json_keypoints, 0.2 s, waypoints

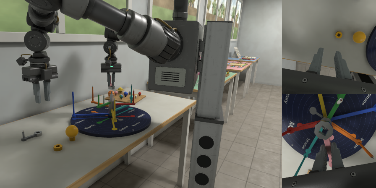R 423 -96 196, 0 0 -100, 87 50 0, 11. L 480 370 231, 0 0 -100, -26 -97 0, 26. Base. Camera -93 995 469, 29 -92 -26, -95 -30 3
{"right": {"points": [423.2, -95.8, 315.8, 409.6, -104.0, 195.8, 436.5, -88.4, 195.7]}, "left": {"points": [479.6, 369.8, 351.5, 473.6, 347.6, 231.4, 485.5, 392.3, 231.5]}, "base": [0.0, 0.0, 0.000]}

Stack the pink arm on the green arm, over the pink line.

{"right": {"points": [423.3, -95.9, 295.8, 414.3, -101.2, 175.8, 431.8, -91.1, 175.7]}, "left": {"points": [479.9, 369.8, 351.4, 474.2, 347.7, 231.3, 486.0, 392.3, 231.4]}}
